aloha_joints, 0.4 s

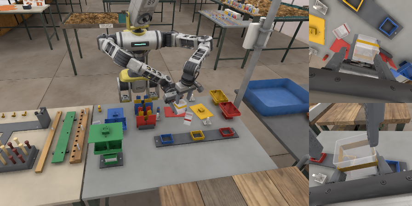R joints 94 -15 -125 81 -152 64 -65, 527 157 972, 86 23 -46, 28 -96 4, 56. L joints 102 29 -105 74 108 -89 59, 515 167 1039, -12 -2 -99, 28 -96 -2, 66. Torso joints 464. Base. Camera 1273 -194 1651, -76 20 -61, 23 97 3
[1.781, 0.511, -1.827, 1.289, 1.882, -1.551, 1.029, 0.60, 1.643, -0.254, -2.173, 1.419, -2.654, 1.122, -1.140, 0.51, 0.464, 0.000, 0.000, 0.000]

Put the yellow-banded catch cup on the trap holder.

[1.865, 0.582, -1.885, 1.511, 1.756, -1.409, 1.174, 0.60, 1.630, -0.249, -2.172, 1.410, -2.632, 1.093, -1.147, 0.46, 0.464, 0.000, 0.000, 0.000]
